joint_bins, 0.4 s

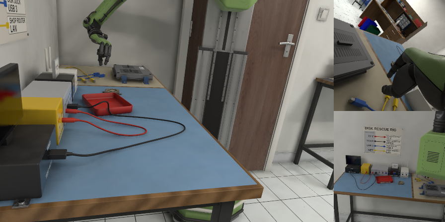R joints -55 70 51 71 25, 168 -578 80, 34 5 -94, 59 76 26, 11, tips 15 28 125, 16 66 125, 6 43 74, -10 40 66. Torso joints 773. Base. Camera 1301 -195 268, -94 -5 -33, -9 99 10

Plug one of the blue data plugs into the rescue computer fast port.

129 104 107 150 48 31 128 128 128 128 128 128 128 128 128 128 128 128 128 128 128 128
